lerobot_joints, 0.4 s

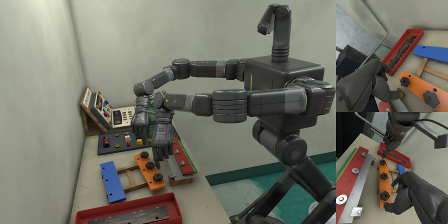R joints 93 35 -96 79 110 -52 -32, 554 -102 118, -1 0 -100, 37 93 0, 33, tips 15 13 124, 15 80 125, 6 43 74, -10 40 66, -21 40 59. L joints 99 10 -105 79 74 -105 134, 530 82 116, 0 0 -100, -38 -92 0, 34, tips 15 -13 125, 15 -80 126, 6 -43 74, -10 -41 65, -22 -39 60. Torso joints 315. Base. Camera 653 870 637, -19 -90 -38, -97 23 -7
{"right_j1.pos": 92.6, "right_j2.pos": 35.4, "right_j3.pos": -95.8, "right_j4.pos": 79.2, "right_j5.pos": 110.5, "right_j6.pos": -52.4, "right_j7.pos": -31.5, "right_grip.pos": 35, "right_thumb_x.pos": 14.6, "right_thumb_y.pos": 13.3, "right_thumb_z.pos": 124.4, "right_index_x.pos": 15.0, "right_index_y.pos": 79.8, "right_index_z.pos": 125.3, "right_middle_x.pos": 6.3, "right_middle_y.pos": 43.5, "right_middle_z.pos": 74.0, "right_ring_x.pos": -10.3, "right_ring_y.pos": 40.1, "right_ring_z.pos": 65.8, "right_little_x.pos": -21.1, "right_little_y.pos": 39.5, "right_little_z.pos": 59.2, "left_j1.pos": 98.6, "left_j2.pos": 9.7, "left_j3.pos": -104.7, "left_j4.pos": 78.8, "left_j5.pos": 73.6, "left_j6.pos": -104.6, "left_j7.pos": 134.1, "left_grip.pos": 35, "left_thumb_x.pos": 15.3, "left_thumb_y.pos": -13.0, "left_thumb_z.pos": 124.6, "left_index_x.pos": 15.1, "left_index_y.pos": -80.0, "left_index_z.pos": 125.6, "left_middle_x.pos": 6.3, "left_middle_y.pos": -43.3, "left_middle_z.pos": 74.3, "left_ring_x.pos": -9.7, "left_ring_y.pos": -40.6, "left_ring_z.pos": 65.4, "left_little_x.pos": -21.7, "left_little_y.pos": -38.8, "left_little_z.pos": 59.6, "t1.pos": 315.3, "forward.pos": 0.0, "left.pos": 0.0, "turn_left.pos": 0.0}

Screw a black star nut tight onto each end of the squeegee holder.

{"right_j1.pos": 87.6, "right_j2.pos": 30.2, "right_j3.pos": -91.0, "right_j4.pos": 67.9, "right_j5.pos": 115.4, "right_j6.pos": -59.1, "right_j7.pos": -49.3, "right_grip.pos": 35, "right_thumb_x.pos": 14.8, "right_thumb_y.pos": 13.2, "right_thumb_z.pos": 124.4, "right_index_x.pos": 15.0, "right_index_y.pos": 79.9, "right_index_z.pos": 125.3, "right_middle_x.pos": 6.3, "right_middle_y.pos": 43.6, "right_middle_z.pos": 74.0, "right_ring_x.pos": -10.3, "right_ring_y.pos": 40.1, "right_ring_z.pos": 65.9, "right_little_x.pos": -21.4, "right_little_y.pos": 39.5, "right_little_z.pos": 58.6, "left_j1.pos": 95.6, "left_j2.pos": 5.4, "left_j3.pos": -105.5, "left_j4.pos": 68.1, "left_j5.pos": 75.5, "left_j6.pos": -106.0, "left_j7.pos": 138.4, "left_grip.pos": 35, "left_thumb_x.pos": 15.4, "left_thumb_y.pos": -12.8, "left_thumb_z.pos": 124.6, "left_index_x.pos": 15.2, "left_index_y.pos": -80.4, "left_index_z.pos": 125.6, "left_middle_x.pos": 6.3, "left_middle_y.pos": -43.3, "left_middle_z.pos": 74.4, "left_ring_x.pos": -9.7, "left_ring_y.pos": -40.6, "left_ring_z.pos": 66.4, "left_little_x.pos": -21.6, "left_little_y.pos": -38.7, "left_little_z.pos": 59.6, "t1.pos": 315.0, "forward.pos": 0.1, "left.pos": 0.0, "turn_left.pos": 0.0}
